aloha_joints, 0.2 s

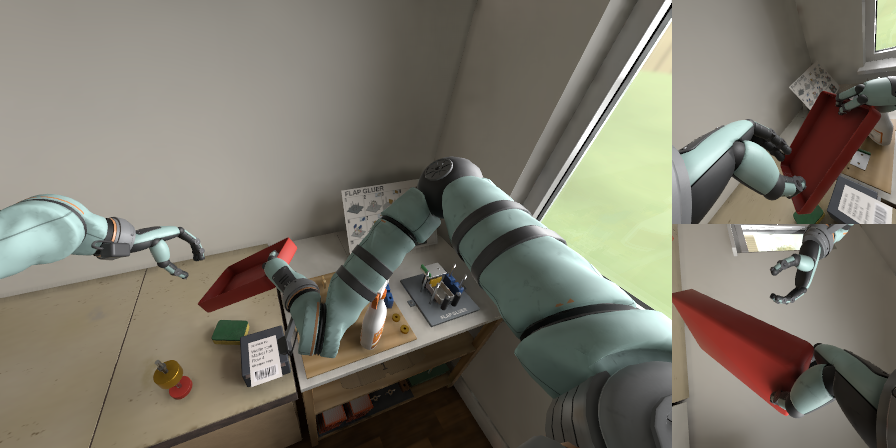R joints 93 39 -114 124 31 -116 137, 487 -68 1072, 78 -19 -60, 61 48 64, 0, tips 11 30 103, 19 43 104, 3 42 102. L joints 76 61 -66 100 107 -55 42, 509 97 1120, -17 -31 -94, -83 55 -3, 33, tips 13 -17 104, 18 -62 105, 3 -62 106. Torso joints 343. Base. Head -22 36. Camera 96 -32 1486, 73 -30 -62, -37 -93 2
[1.323, 1.063, -1.154, 1.750, 1.876, -0.960, 0.726, 0.40, 0.013, -0.017, 0.104, 0.018, -0.062, 0.105, 0.003, -0.062, 0.106, 1.625, 0.677, -1.983, 2.166, 0.538, -2.030, 2.383, 0.00, 0.011, 0.030, 0.103, 0.019, 0.043, 0.104, 0.003, 0.042, 0.102, 0.343, 0.000, 0.000, 0.000, -0.383, 0.627]

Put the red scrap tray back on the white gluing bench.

[1.348, 1.049, -1.169, 1.755, 1.855, -0.965, 0.808, 0.40, 0.013, -0.018, 0.104, 0.018, -0.062, 0.106, 0.003, -0.062, 0.105, 1.603, 0.671, -2.029, 2.131, 0.359, -2.028, 2.459, 0.00, 0.015, 0.059, 0.088, 0.017, 0.034, 0.100, 0.004, 0.033, 0.096, 0.342, 0.000, 0.000, 0.000, -0.381, 0.628]
